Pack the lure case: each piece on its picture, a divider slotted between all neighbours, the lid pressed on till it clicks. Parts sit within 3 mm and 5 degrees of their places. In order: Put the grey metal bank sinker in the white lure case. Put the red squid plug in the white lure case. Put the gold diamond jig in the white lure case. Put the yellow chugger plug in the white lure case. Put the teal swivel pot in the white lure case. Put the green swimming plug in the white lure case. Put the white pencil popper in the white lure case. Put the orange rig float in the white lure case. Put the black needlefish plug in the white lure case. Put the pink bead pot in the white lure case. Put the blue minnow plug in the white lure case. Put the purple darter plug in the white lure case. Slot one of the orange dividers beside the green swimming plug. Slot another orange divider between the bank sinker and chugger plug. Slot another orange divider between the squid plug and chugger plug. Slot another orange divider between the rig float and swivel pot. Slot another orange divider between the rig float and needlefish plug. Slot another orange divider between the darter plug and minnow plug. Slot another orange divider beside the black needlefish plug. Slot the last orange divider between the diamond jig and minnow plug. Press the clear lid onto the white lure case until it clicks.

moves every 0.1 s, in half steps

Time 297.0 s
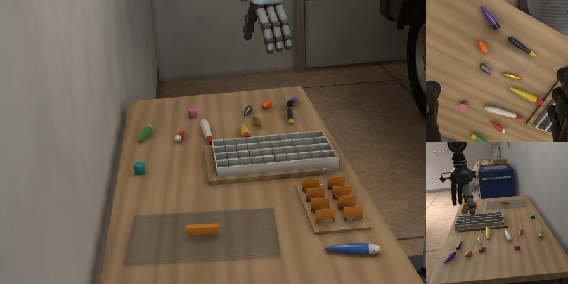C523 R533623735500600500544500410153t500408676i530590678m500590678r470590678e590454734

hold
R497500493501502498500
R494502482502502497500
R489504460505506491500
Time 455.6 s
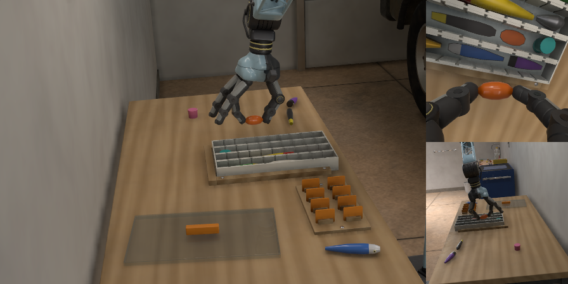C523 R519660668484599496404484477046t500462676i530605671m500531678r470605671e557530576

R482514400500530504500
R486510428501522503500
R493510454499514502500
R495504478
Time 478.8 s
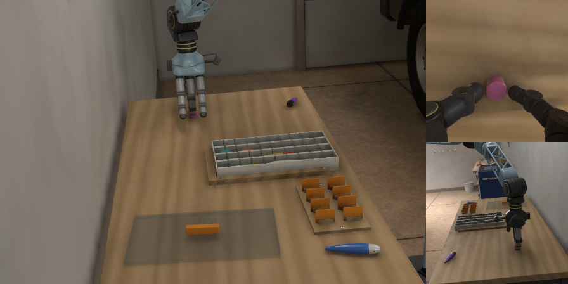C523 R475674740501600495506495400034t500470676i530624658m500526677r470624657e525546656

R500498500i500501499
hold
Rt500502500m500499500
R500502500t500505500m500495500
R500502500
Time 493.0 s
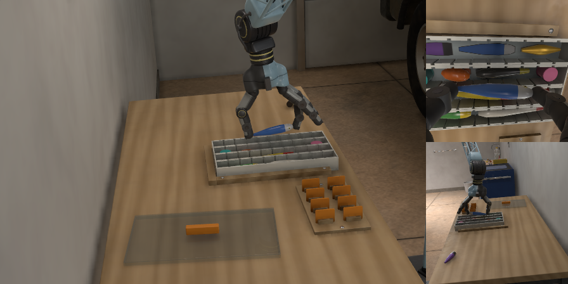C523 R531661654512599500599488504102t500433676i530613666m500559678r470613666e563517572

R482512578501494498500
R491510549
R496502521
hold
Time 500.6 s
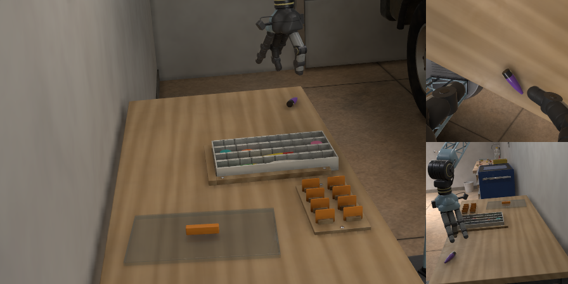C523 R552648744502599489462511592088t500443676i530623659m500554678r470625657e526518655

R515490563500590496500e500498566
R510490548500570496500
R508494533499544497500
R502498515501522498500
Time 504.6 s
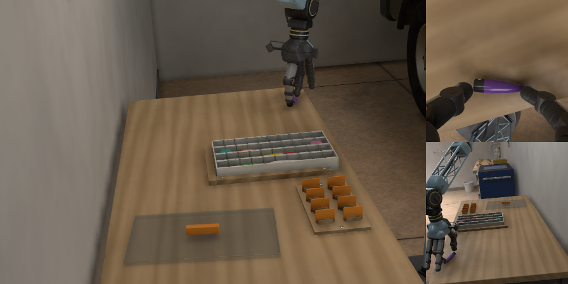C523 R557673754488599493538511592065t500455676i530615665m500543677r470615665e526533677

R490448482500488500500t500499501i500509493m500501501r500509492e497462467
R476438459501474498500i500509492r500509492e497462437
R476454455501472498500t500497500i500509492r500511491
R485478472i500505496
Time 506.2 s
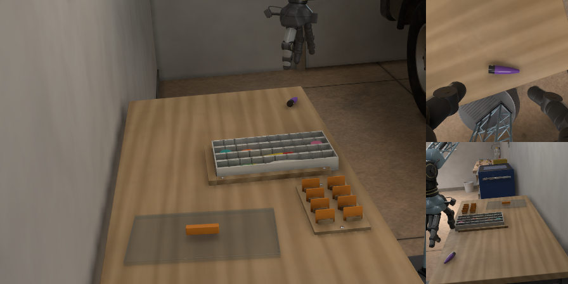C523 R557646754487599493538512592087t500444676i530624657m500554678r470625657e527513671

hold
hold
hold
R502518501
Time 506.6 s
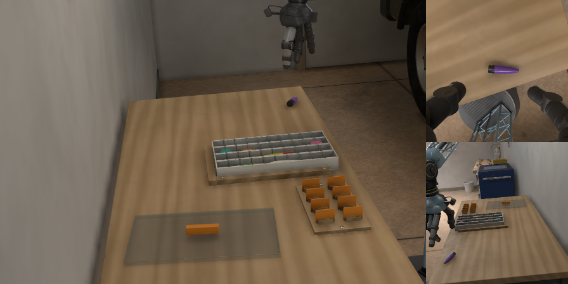C523 R556646754488599493538512592087t500444676i530624657m500554678r470625657e527512671

R502538501
R501566503e493552515
R501582503e495570520
R501592503e495572520
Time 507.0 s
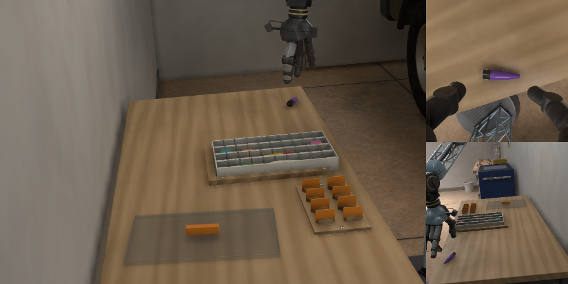C523 R557660755488599492538512592087t500444676i530624657m500554678r470625657e526522674

R502588504e498568522
R501570503e499552516
R502550501502500501500e499540509
R501532498
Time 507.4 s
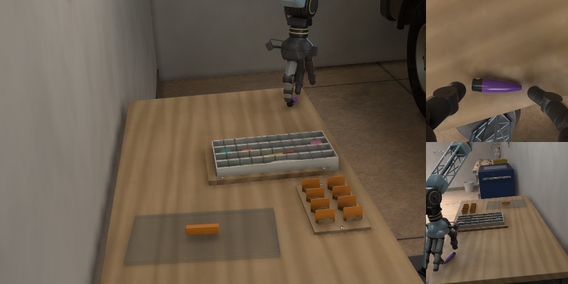C523 R557674755488599492538512592087t500444676i530624657m500554678r470625657e526533678

R501522498t500502500m500499500
R500516500m500498500
R500510500t500505500i500497503m500493500r500497503
Rt500502500i500501500m500498500r500499500
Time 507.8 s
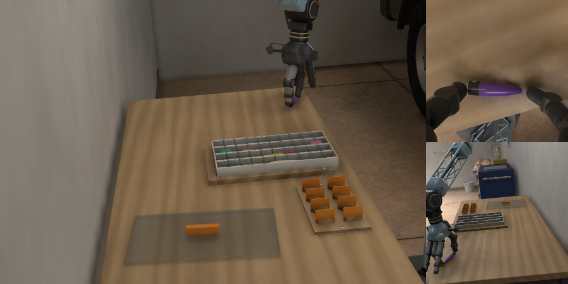C523 R557676756488599493538511592083t500446676i530624658m500553678r470624658e526536678

Rt500503500i500499501m500494500r500499501
Rt500499500i500501499m500499500r500501499
Rr500504496
Rt500502500m500498501r500503497
R499500497t500505500m500494501r500502498
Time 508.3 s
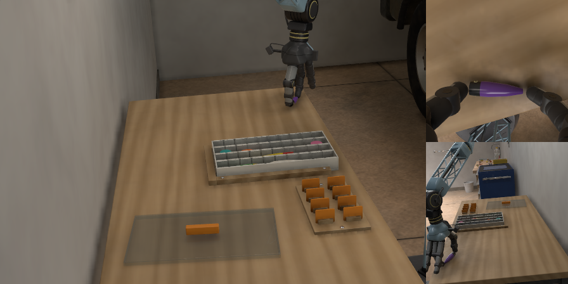C523 R557676756488599494538510592082t500447676i530623659m500552678r470622659e526536678

Rm500495501
R500500500t500505500m500495500
Rt500501500m500498500
Rt500503500i500499500m500493500r500500499
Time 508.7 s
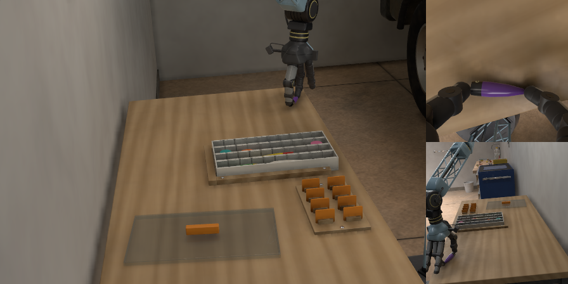C523 R557676756488599493538511592076t500451676i530623659m500549678r470622660e526535678

R499500497i500496503r500497503
R501500498t500504500i500495504r500496503
R500500500t500505499i500497502m500494499r500497503
Ri500499500m500494499r500497502
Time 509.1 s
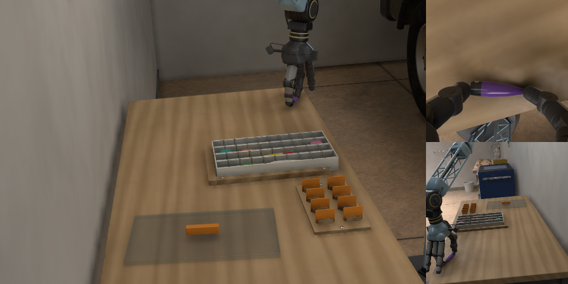C523 R557676755488599493538511592074t500451676i530612667m500548678r470616664e526535678

R500496500i500501499r500494504
R500490500t500504500i500503498
R500482500500498500500t500504500m500493500r500494504
R499466494500496500500t500504500m500494500r500494503
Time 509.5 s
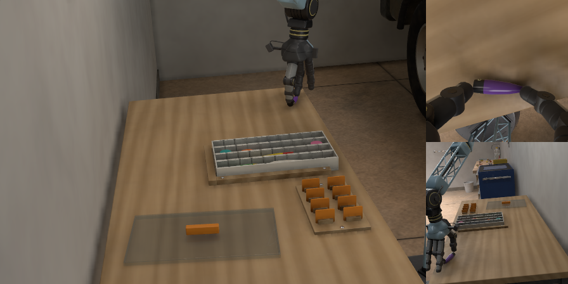C523 R557673755488599493537511592064t500455676i530613667m500542678r470610668e526534678

R492448486500490500500t500502500m500497500r500496502e497466470
R479438461502476501500t500498500i500505495m500504500r500515489e494456438
R468442438503462499500r500518487e496460415
R474464451501470498500i500505496r500514490
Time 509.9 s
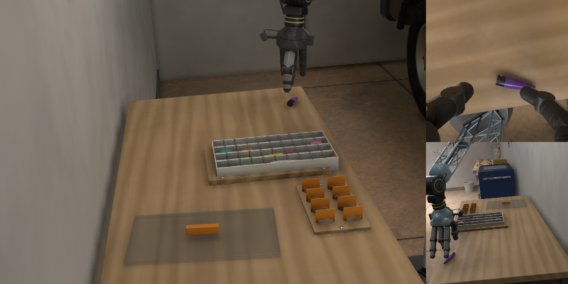C523 R552661746489599492519510598067t500454676i530614666m500544678r470622660e525525667

R492492479
R500500500i500507495
R501500503500500500500t500499500i500505496
R504490505500504500500t500495500i500505495m500504500r500502498
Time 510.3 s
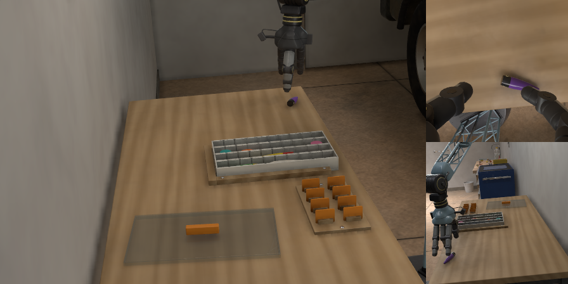C523 R552661746490599492518510598068t500453676i530620661m500545678r470623659e525524664

R508476514500510500500t500492500i500505495m500507500r500502498
R516454531497518501500t500490500m500509500
R522436544497526501500i500503497e507454537
R522434544497526501500t500496500i500503497r500503497e509456536
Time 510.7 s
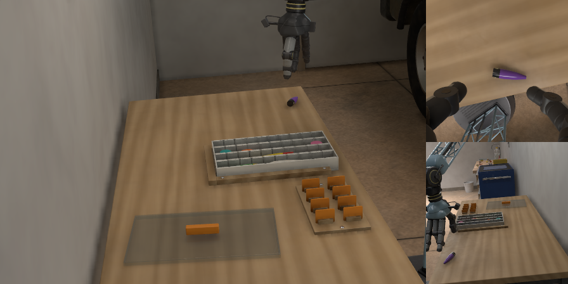C523 R555651752488599492532511594086t500444676i530619662m500553678r470623659e526518669

R516452531497520501500i500503497e505468522
R508474517i500503497
R503490507500504500500i500503497
hold
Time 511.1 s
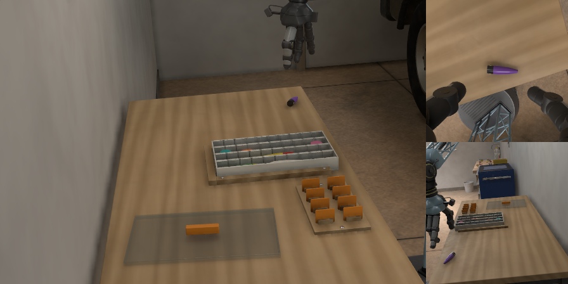C523 R557646756487599492538512592087t500444676i530616665m500554678r470622659e527513673

Ri500505496
Ri500506495
R500514500
R500532500i500505496
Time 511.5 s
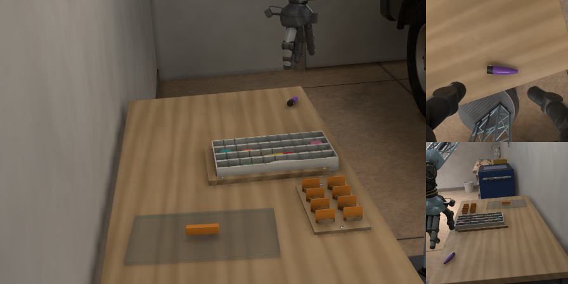C523 R557648756487599492538512592087t500444676i530619662m500554678r470622659e527514673

R500556500i500505496
R502574501i500505496e496556518
R502584501i500503497e495568516
R503586499e496568514
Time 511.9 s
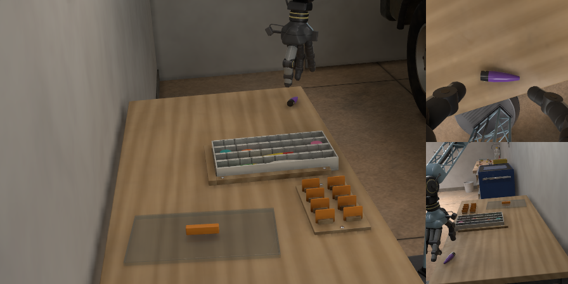C523 R557663756487599492538512592087t500444676i530623658m500554678r470622659e526524676

R500574500e499556516
R500558500e499542509
R502540501e499528506
R500528500t500501500m500499500r500502498e501524503
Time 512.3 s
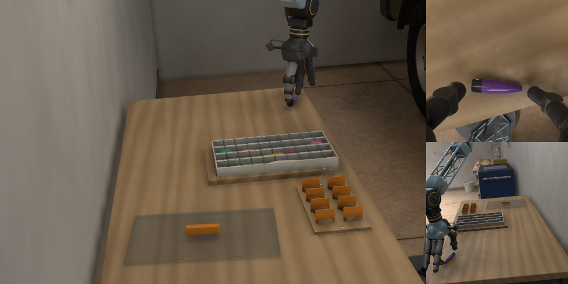C523 R557674756487599492538512592087t500444676i530624657m500554678r470622659e526534679

R500518500500502500500t500502500m500497500e501516503
R500510500t500505500i500497503m500492500r500500499
Rt500502500i500501500m500498500r500503497
Rr500505496
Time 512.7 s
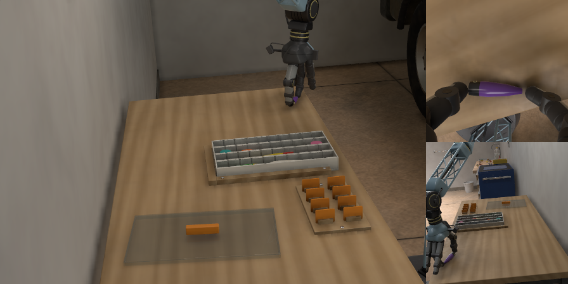C523 R557676756488599493539512591081t500447676i530624657m500551677r470620661e526536679

R499502497500500500500i500501499m500501501r500503497
Rr500504496
Rt500501500m500499501
Rt500504500m500495500
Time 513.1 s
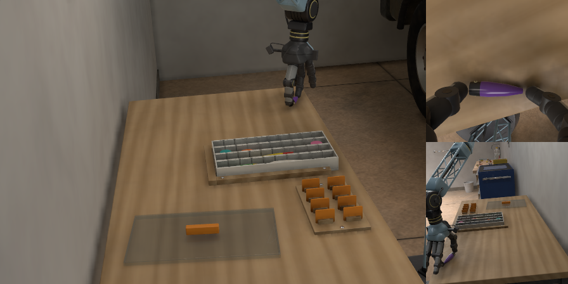C523 R557676756488599493539511592082t500447676i530623658m500551678r470624657e526536678

R499502497499498502500t500505500
Rt500505500m500495500
R501500498t500501500m500498500
Rt500504500i500499500m500493500r500497503
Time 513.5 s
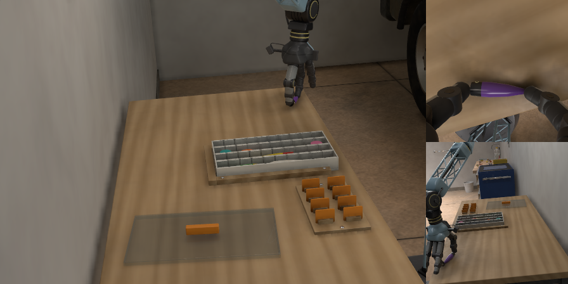C523 R557676756487599493538511592076t500450676i530623659m500549678r470625657e526536678

Rt500507499i500496504m500488499r500493506
Ri500492506r500493506
Rt500508499i500492506m500488499r500492506
R500500500i500492506r500492506
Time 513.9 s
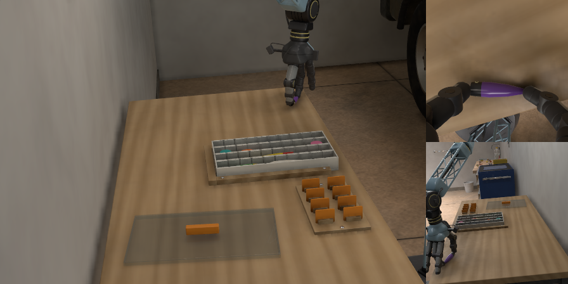C523 R557676756487599493538511592073t500451675i530614666m500547678r470616664e526536679

R500498500i500492505r500492506
R500494500i500492505m500488499r500492505
R500488500i500494504r500492505
R498474496498496499500t500508500i500493504m500492500r500492505
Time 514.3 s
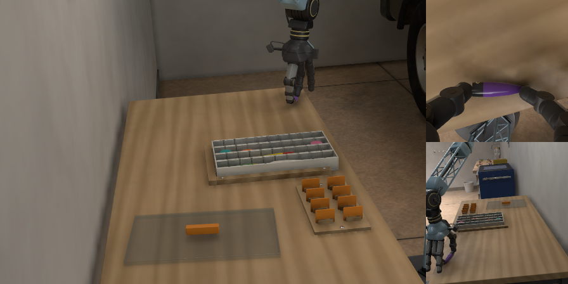C523 R557674756487599493538512592065t500454675i530606671m500542678r470607670e526535679

R495454492500494500500t500505500i500495502m500494500r500492505
R485440472501482498500t500503500i500500499m500496499r500495503e496458453
R472436446503468499500t500501500m500496499r500501499e494454421
R457448417503450499500i500506496m500497499r500506496e496464392
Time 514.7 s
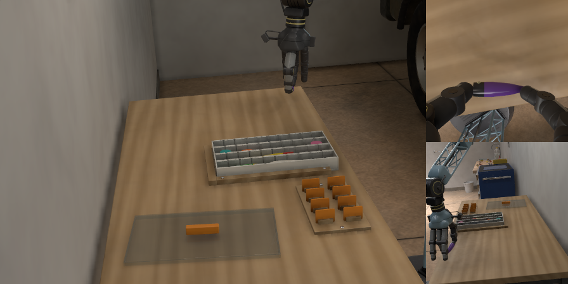C523 R553662748489599492522510597065t500455676i530604672m500543678r470602673e525527670

R447464399503436499500i500508496r500510494e500472371
R443486387504430498500t500501500i500509495m500498500r500510494
R439494382504428500500i500508495r500509494
R440500383504428500500i500506495r500507495e521492367
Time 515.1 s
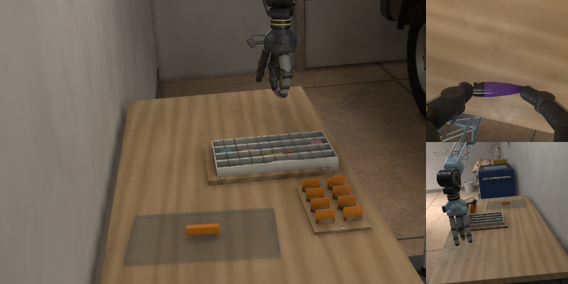C523 R541659725493599491472507596066t500455676i530614666m500543678r470614666e526522643

R440500383503428502500i500505496m500498500r500506496e527498371
R440500383502430501500i500505496r500504497e533500377
R440502383502430501500m500499500r500503498e538496385
R441500386502428504500i500503498r500503497e543494388
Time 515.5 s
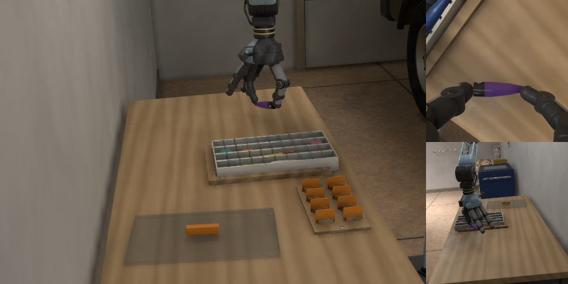C523 R529659701497600491429504570066t500455676i530619662m500544678r470618663e533522617

R439500385501428506500e547496393
R440502383501430506500i500501499
R440502383502430504500t500499500i500504496m500500499r500505496
R443502390500432504500t500497500m500502500e546500425
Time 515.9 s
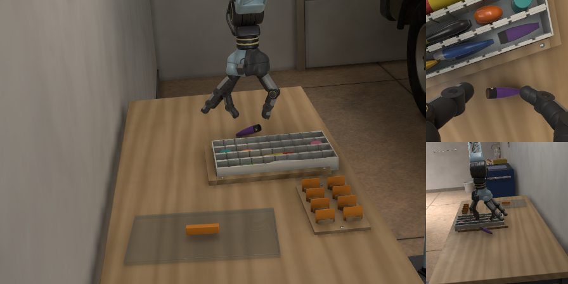C523 R516659677499600492403501525065t500455676i530622659m500543678r470619662e544521596

R448504398500438504500e544506433
R459504421500452504500t500498500r500505496
R471504447499468502500
R487502476499484502500
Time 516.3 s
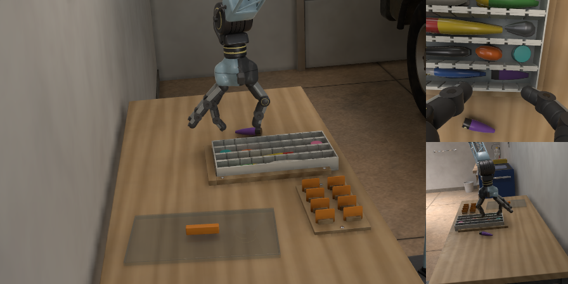C523 R509660662499600492400499494068t500453676i530624657m500545678r470624658e551522585

hold
hold
hold
hold
hold
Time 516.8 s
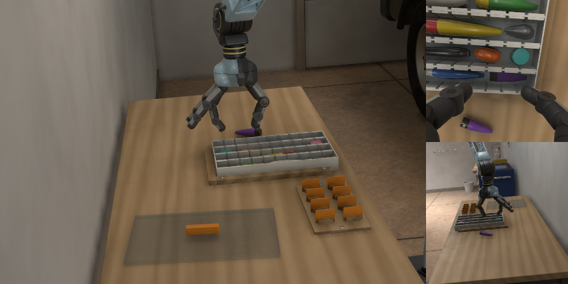C523 R509660662499600491400498493068t500453676i530624657m500545678r470625657e551522585

R499500502
hold
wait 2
R504498517501506498500t500498500m500502500
R509496536503514495500t500494500m500506500
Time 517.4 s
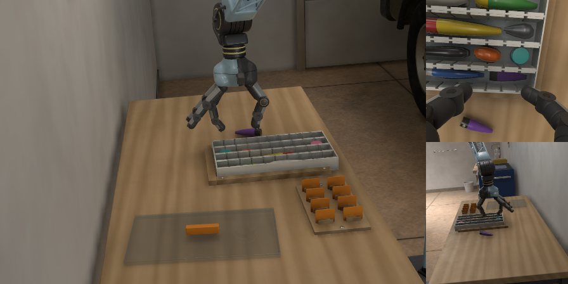C523 R509660663499600492400499495069t500453676i530624657m500545678r470625657e551522586

R515496570505526491500t500491500m500509500
R520498597507538488500t500492500m500508500e463522552
R523502615507544485500e455534566
R523508611505544484500
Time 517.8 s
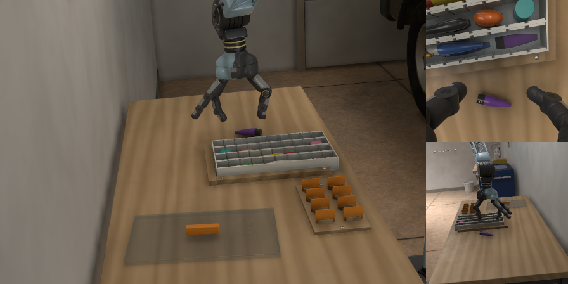C523 R513660681505600495402506519086t500445676i530624657m500554678r470625657e544525595

R517508583505534489500
R511508554502522492500
R505502522502510497500
R501500506
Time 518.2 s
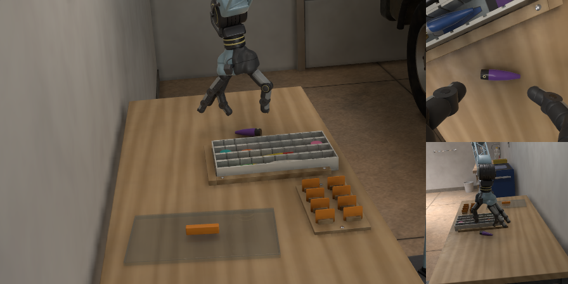C523 R516661694511599495408512537087t500444676i530624657m500554678r470625657e538529605

R500500500
hold
R500502500
R500510500
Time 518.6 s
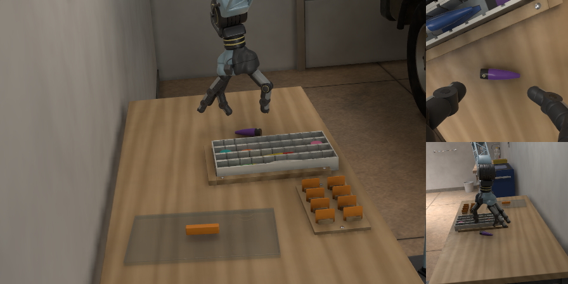C523 R516662694511599496408512537087t500444676i530624657m500554678r470625657e538529604

R500522500
R500542500
R502554501
R502548501
